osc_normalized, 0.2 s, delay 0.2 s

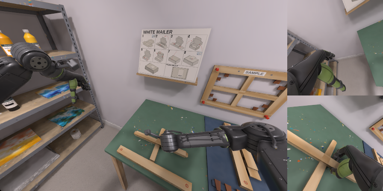R 445 -105 27, 1 4 -100, 92 -39 -1, 23, tips 15 27 124, 24 65 125, 6 65 125, -10 43 56, -22 42 51. L 502 331 337, 1 0 -100, -100 0 -1, 96, tips 15 12 123, 21 -106 124, 4 -106 125, -13 -107 122, -28 -104 102. Base. Camera 112 6 590, 84 4 -54, 5 -100 0

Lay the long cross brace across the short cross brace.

[0.000, -0.001, -0.020, 0.000, 0.000, 0.000, 0.84, 0.000, 0.000, 0.000, 0.000, 0.000, 0.000, 0.000, 0.000, 0.000, 0.000, 0.000, 0.000, 0.000, 0.000, 0.000, 0.000, 0.000, 0.000, 0.000, 0.000, 0.000, -1.00, 0.000, 0.000, 0.000, 0.000, 0.000, 0.000, 0.000, 0.000, 0.000, 0.000, 0.000, 0.000, 0.000, 0.000, 0.000, 0.000, 0.000, 0.000]
